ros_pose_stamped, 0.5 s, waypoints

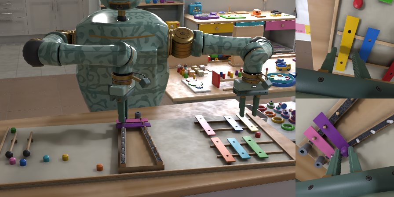R 493 1 938, 0 0 -100, 94 -35 0, 17. L 425 442 915, 0 0 -100, 10 -99 0, 36. Base. Camera 1719 7 1456, -94 6 -35, 6 100 0
right_pose: {position: {x: 0.4930, y: 0.0007, z: 0.9376}, orientation: {x: -0.823, y: -0.568, z: -0.001, w: 0.001}}
right_gripper: {position: 0.0169}
left_pose: {position: {x: 0.4246, y: 0.4420, z: 0.9154}, orientation: {x: -0.999, y: -0.051, z: 0.002, w: 0.001}}
left_gripper: {position: 0.0357}
base: {forward: 0.0000, left: 0.0000, turn_left: 0.000}

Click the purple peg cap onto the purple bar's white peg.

right_pose: {position: {x: 0.4930, y: 0.0007, z: 0.9176}, orientation: {x: -0.824, y: -0.566, z: 0.000, w: -0.001}}
right_gripper: {position: 0.0000}
left_pose: {position: {x: 0.4249, y: 0.4424, z: 0.9147}, orientation: {x: -0.998, y: -0.055, z: 0.000, w: 0.003}}
base: {forward: 0.0002, left: 0.0003, turn_left: 0.001}
